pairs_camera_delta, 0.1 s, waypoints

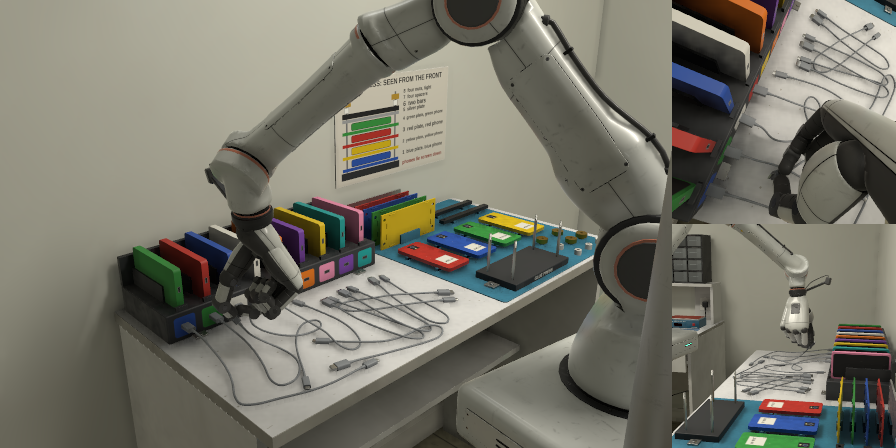R -170 165 1085, -47 87 14, 73 30 62, 0, tips 23 51 159, 28 69 152, 9 64 88, -14 61 79, -32 59 72. Base. Camera 572, -2 -94 -34

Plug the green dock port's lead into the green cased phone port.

position x=+21 y=+16 z=+13 rotation rx=+6.6 ry=+9.4 rz=-13.3 thumb thumb_x=+2 thumb_y=+16 thumb_z=-9 index index_x=+0 index_y=-2 index_z=+2 middle middle_x=+0 middle_y=+0 middle_z=+0 ring ring_x=+0 ring_y=+0 ring_z=+0 little little_x=+1 little_y=+0 little_z=+0 | base forward=+1 left=-1 turn_left=+0.0
